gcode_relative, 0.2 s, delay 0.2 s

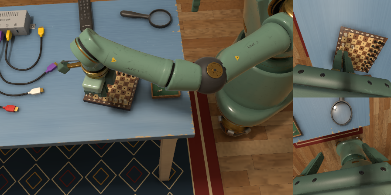R 409 54 914, 0 0 -100, 0 -100 0, 110. L 702 350 839, 0 0 -100, -28 -96 0, 5. Camera 583 780 1600, -1 -47 -88, -100 6 -2

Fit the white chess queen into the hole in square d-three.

T2 G91 G1 X-4.5 Y-13.4 Z-3.7 A0.0 B0.0 C0.0 S0.0
